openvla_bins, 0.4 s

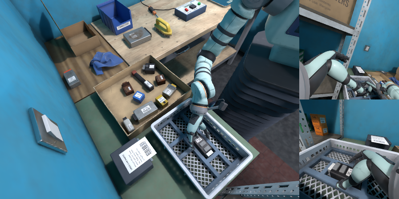R 196 164 573, 42 84 34, -82 52 -25, 46, tips 12 0 104, 12 79 105, 5 37 62. L 416 110 274, -66 -30 68, 72 -51 47, 81, tips 13 10 103, 18 -89 104, 3 -89 105. Base. Camera 1525, -7 -53 -84

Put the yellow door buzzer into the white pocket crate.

117 94 95 131 139 148 144 128 128 128 128 128 128 128 128 128 128 128 128 128 128 128 255 128 128 128 128 128 128 128 128 128 128 128 128
